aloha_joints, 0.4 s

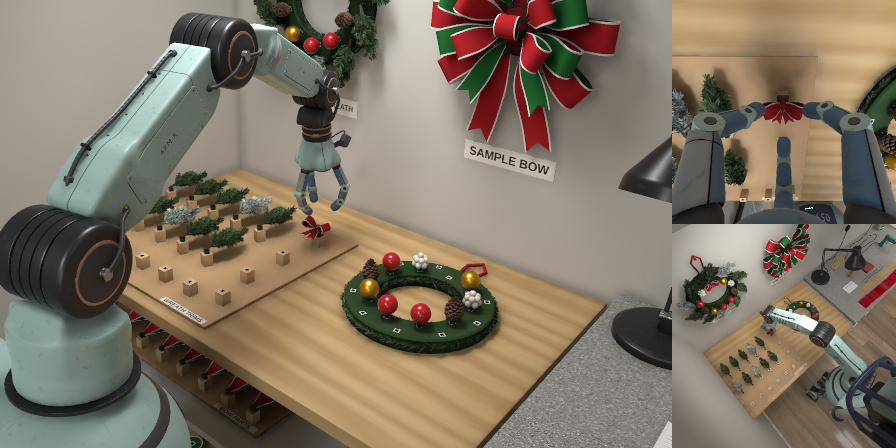R joints -10 48 65 -2 59 135, 644 110 111, 7 -1 -100, -55 -83 -3, 49, tips 0 -33 147, 28 16 147, -28 16 146. Torso joints 320. Base. Camera -393 -678 690, 73 52 -43, 59 -80 3
[-0.176, 0.842, 1.135, -0.035, 1.028, 2.348, 0.35, 0.000, -0.033, 0.147, 0.028, 0.016, 0.147, -0.028, 0.016, 0.146, 0.320, 0.000, 0.000, 0.000]

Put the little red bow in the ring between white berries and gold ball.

[-0.179, 0.880, 1.160, -0.037, 0.965, 2.354, 0.31, 0.000, -0.027, 0.147, 0.024, 0.013, 0.147, -0.024, 0.014, 0.146, 0.319, 0.000, 0.000, 0.000]
